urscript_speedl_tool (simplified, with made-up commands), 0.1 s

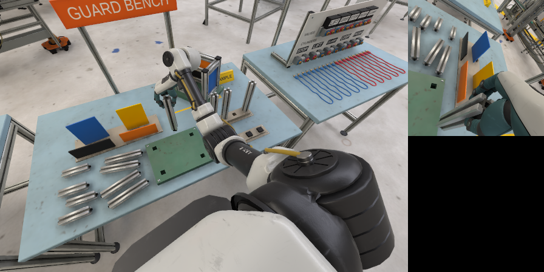R -159 511 525, 0 100 1, -100 0 -3, 24, tips 15 27 124, 23 65 126, 7 65 125, -10 43 56, -22 42 51. Base. Head -35 55. Camera 766, 0 82 57, 100 0 0

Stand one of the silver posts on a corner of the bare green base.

speedl(in_tool([0.120, 0.186, 0.009, 0.00, -0.01, -0.69]), a=5)
rq_move(232)
set_thumb([0.000, 0.000, 0.000])
set_index([0.000, 0.000, 0.000])
set_middle([0.000, 0.000, 0.000])
set_ring([0.000, 0.000, 0.000])
set_little([0.000, 0.000, 0.000])
set_base([0.000, 0.000, 0.00])
set_head([0.00, 0.00])
